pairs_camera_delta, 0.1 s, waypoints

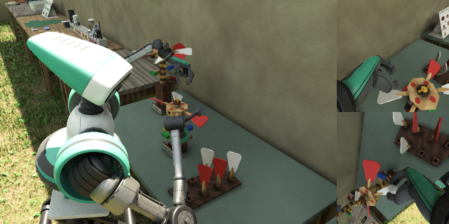R 47 59 1228, -17 -30 94, 45 82 35, 25, tips 15 27 124, 24 66 126, 7 67 126, -10 40 64, -22 40 57. L 77 -143 1396, 11 99 7, -98 12 -17, 23, tips 15 -27 124, 24 -66 125, 6 -66 125, -10 -40 66, -21 -39 60. Base. Camera 1629, -3 -88 -48

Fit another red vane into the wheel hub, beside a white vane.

R: position x=+14 y=-7 z=-5 rotation rx=+0.4 ry=+0.4 rz=-0.3 thumb thumb_x=+0 thumb_y=+0 thumb_z=+0 index index_x=+0 index_y=+0 index_z=+0 middle middle_x=+0 middle_y=+0 middle_z=+0 ring ring_x=+0 ring_y=+0 ring_z=+1 little little_x=+1 little_y=+0 little_z=+2 | L: position x=+0 y=+0 z=+0 grip=+1 thumb thumb_x=+0 thumb_y=+0 thumb_z=+0 index index_x=+0 index_y=+0 index_z=+0 middle middle_x=+0 middle_y=+0 middle_z=+0 ring ring_x=+0 ring_y=+0 ring_z=+0 little little_x=+0 little_y=+0 little_z=+0 | base forward=+0 left=+0 turn_left=+0.0
